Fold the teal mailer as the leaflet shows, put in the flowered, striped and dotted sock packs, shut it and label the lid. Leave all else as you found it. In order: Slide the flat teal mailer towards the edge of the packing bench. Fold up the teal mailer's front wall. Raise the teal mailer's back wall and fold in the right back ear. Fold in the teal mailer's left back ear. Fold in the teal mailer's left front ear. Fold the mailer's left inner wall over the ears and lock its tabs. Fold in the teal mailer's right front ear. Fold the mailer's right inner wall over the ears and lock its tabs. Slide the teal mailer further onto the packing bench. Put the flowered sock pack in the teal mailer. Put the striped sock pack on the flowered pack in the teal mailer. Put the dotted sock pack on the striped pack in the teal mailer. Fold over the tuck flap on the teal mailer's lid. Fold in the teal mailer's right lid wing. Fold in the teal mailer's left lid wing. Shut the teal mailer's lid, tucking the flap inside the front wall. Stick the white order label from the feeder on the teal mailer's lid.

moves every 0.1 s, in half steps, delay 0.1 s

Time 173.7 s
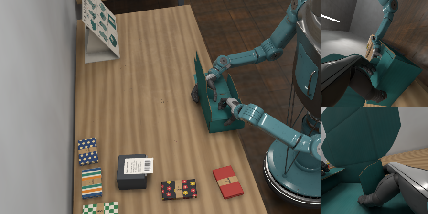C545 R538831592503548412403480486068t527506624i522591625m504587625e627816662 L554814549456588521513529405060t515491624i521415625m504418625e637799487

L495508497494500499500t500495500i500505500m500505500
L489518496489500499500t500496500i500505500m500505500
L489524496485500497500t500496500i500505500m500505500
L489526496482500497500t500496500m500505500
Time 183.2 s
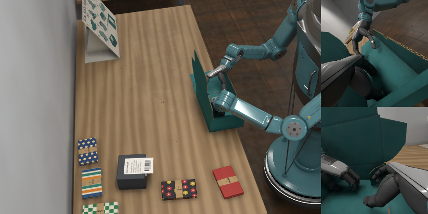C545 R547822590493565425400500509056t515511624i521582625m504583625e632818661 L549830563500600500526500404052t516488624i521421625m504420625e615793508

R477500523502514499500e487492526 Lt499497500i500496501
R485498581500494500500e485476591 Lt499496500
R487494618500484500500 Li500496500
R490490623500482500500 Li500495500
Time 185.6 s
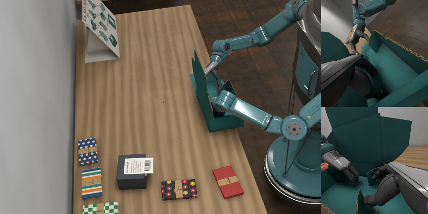C545 R548822595523566428405500469054t515513625i521582625m504582625e617807679 L549830564500600500527500404047t515483624i521419625m504422625e615793508

R534504463500466500500 Lt500501500i500503500
R531502478500470500500t501499499 Lm500499500
R501498527497492500500 Lt500502501
R472492581496516498500t501497499 Li500502501m500499501
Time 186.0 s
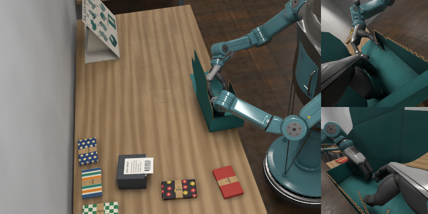C545 R553822593535565433412499453053t515514624i521582625m504582625e615805678 L549830564500600500527500404048t515483624i521419625m504421625e615793508

R467488613496530498500t501497500
R481484620496532498500
R491484620496532498500t499499500 Lt500502500i500501500
R494484612495530497500t499500500
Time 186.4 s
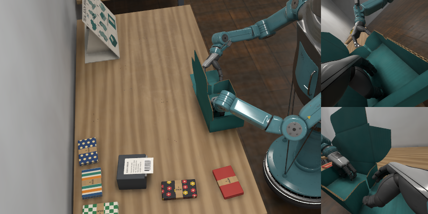C545 R548818617520563425404499474056t516511624i521582625m504582625e625802693 L549830564500600501527501404048t515483624i521419626m504421625e615793508

R496490572498520497500
Lm500499500
hold
hold
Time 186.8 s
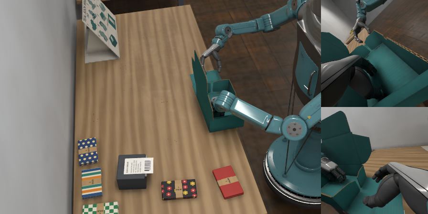C545 R548817626514562422402500482056t515511624i521582625m504582625e630800698 L549830564500600501527501404048t515483624i521419625m504421625e615793508

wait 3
R497504500
hold
hold
R497502500
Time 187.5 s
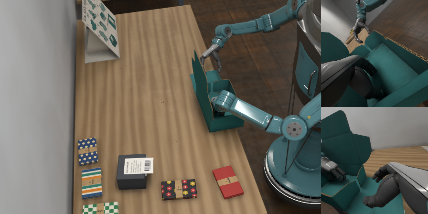C545 R548817626514562423402500482056t515511624i521582625m504582625e629800698 L549830564500600501527501404048t515483624i521419625m504421625e615793508

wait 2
R514496540494510499500e538498519
R531494580488520497500
R546500599486524496500
R550510595486524496500
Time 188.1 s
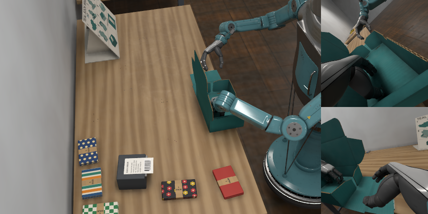C545 R553816639506556418400501494056t515511624i521582625m504582625e642798704 L549830564500600501527501404048t515483624i521419625m504421625e615793508

R555528589486522496500
R555546579486524496500
R542572556486524496500
R526592530486522496500
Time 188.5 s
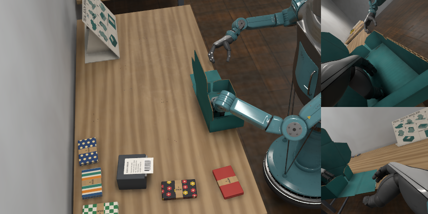C545 R563825655493548413401504511056t515511624i521582625m504582625e662799703 L549830564500600501527501404048t515483624i521419625m504421625e615793508

R512596493486522496500
R505584458488522494500
R500556426488522494500
R501512415489518496500e519524457
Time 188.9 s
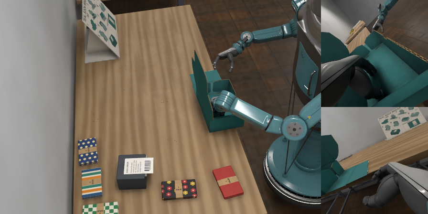C545 R565840651481541411403508524055t515511624i521582625m504581625e668806693 L549830564500600501527501404048t515483624i521419625m504421625e615793508

R500462439496508498500e513506484
R497426474506494501500m500502500
R493418495512472506500
R490430497516450510500
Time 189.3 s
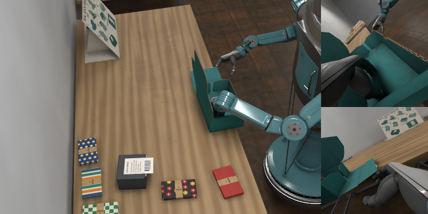C545 R566830641482541411403508523055t515511624i521582625m503580625e669806693 L549830564500600501527501404048t515483624i521419625m504421625e615793508

R489436499517438512500m501504501
R491436495518436513500m501500500
R479424471526434530500m500499500
R465416446536432548500
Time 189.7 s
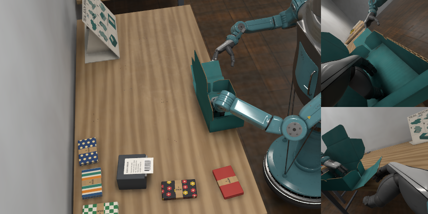C545 R565816639515555418402494479056t515511624i521582625m504583625e649798705 L549830564500600501527501404048t515483624i521419625m504421625e615793508

R467432439534442552500
R478454446527456547500
R483468450522462544500i500502500
R484472444522462544500
